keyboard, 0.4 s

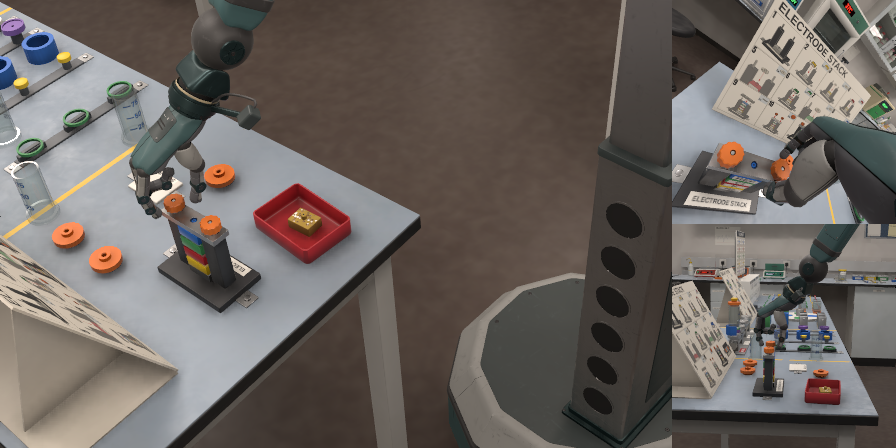R -301 842 943, 0 100 1, -90 0 -43, 25, tips 15 20 124, 15 74 126, 6 44 74. Base. Camera 1826, -7 69 72, 99 10 0

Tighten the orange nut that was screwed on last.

> d2 f1 s1 i17 q28 j14 x12 thumb 0 4 0 index 0 -5 0 middle 0 0 1
